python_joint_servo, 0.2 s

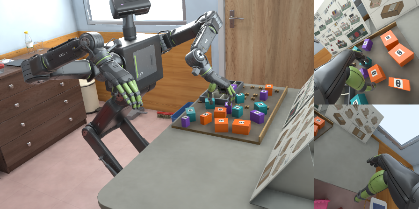R joints 34 106 -8 111 102 -75 18, 377 -442 250, 0 0 -100, 100 0 0, 96, tips 15 -12 123, 21 106 124, 4 106 125, -13 107 122, -28 104 102. L joints 114 8 -113 97 76 -80 111, 502 -3 87, 0 0 -100, -93 -36 0, 62, tips 15 -8 125, 24 -86 126, 7 -85 125, -10 -40 66, -21 -39 59. Torso joints 339. Camera 1075 -1122 658, -58 70 -41, 79 60 -10
right.servo_j([0.598, 1.853, -0.133, 1.929, 1.780, -1.307, 0.316])
right.gripper.move(0.096)
right.move_thumb(0.015, -0.012, 0.123)
right.move_index(0.021, 0.106, 0.124)
right.move_middle(0.004, 0.106, 0.125)
right.move_ring(-0.013, 0.107, 0.122)
right.move_little(-0.028, 0.104, 0.102)
left.servo_j([1.987, 0.139, -1.969, 1.692, 1.325, -1.404, 1.941])
left.gripper.move(0.062)
left.move_thumb(0.015, -0.008, 0.125)
left.move_index(0.024, -0.086, 0.126)
left.move_middle(0.007, -0.085, 0.125)
left.move_ring(-0.010, -0.040, 0.066)
left.move_little(-0.021, -0.039, 0.059)
torso.move(0.339)

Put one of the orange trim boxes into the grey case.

right.servo_j([0.599, 1.854, -0.134, 1.929, 1.781, -1.307, 0.316])
left.servo_j([1.971, 0.133, -1.971, 1.686, 1.309, -1.381, 1.929])
left.gripper.move(0.057)
left.move_thumb(0.015, -0.009, 0.125)
left.move_index(0.024, -0.085, 0.126)
left.move_middle(0.007, -0.084, 0.125)
left.move_ring(-0.011, -0.040, 0.066)
left.move_little(-0.021, -0.038, 0.059)
